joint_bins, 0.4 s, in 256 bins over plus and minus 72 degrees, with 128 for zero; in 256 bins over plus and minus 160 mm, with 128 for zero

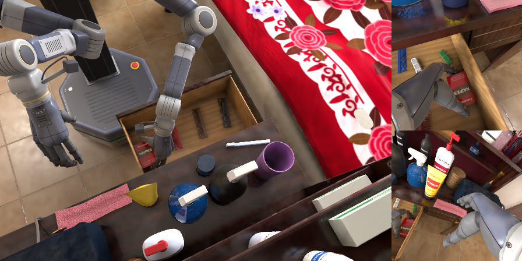R joints -55 69 49 106 -52 -98 -13, 519 -99 351, 8 13 -99, 98 -18 6, 96, tips 15 -12 123, 21 106 124, 4 106 125, -13 107 122, -28 104 102. L joints 36 55 -91 73 62 -50 51, 534 59 38, -30 -46 -83, -94 0 34, 96, tips 15 11 123, 24 -102 125, 6 -104 126, -10 -41 66, -21 -39 59. Torso joints 443. Camera 842 53 1079, -28 18 -94, 42 90 5

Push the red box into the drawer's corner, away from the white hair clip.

128 128 128 128 128 128 128 255 128 128 128 128 128 128 128 128 128 128 128 128 128 128 128 134 125 122 138 121 128 135 200 128 118 127 128 132 127 128 123 128 128 128 128 128 128 128 128
